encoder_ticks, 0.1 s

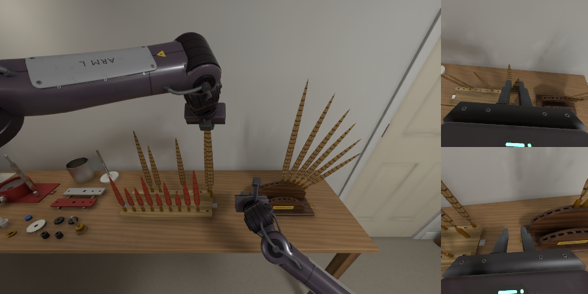R joints 22 29 -48 109 25 -61 -149, 611 -109 134, 87 0 -50, 0 -100 0, 26. L joints 130 15 -107 81 -71 -2 157, 654 40 421, 71 0 -71, 0 -100 0, 15. Torso joints 697. Base. Head 0 31. Camera 146 -2 650, 85 0 -53, 0 -100 0
2301,2379,1500,3289,2332,1349,355,26,3530,2217,832,2972,1235,2024,3831,15,697,0,0,2048,2048,2406

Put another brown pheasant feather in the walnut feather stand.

2413,2356,1324,3251,2453,1303,374,26,3527,2137,847,2925,1217,2031,3865,12,697,0,0,2048,2047,2406
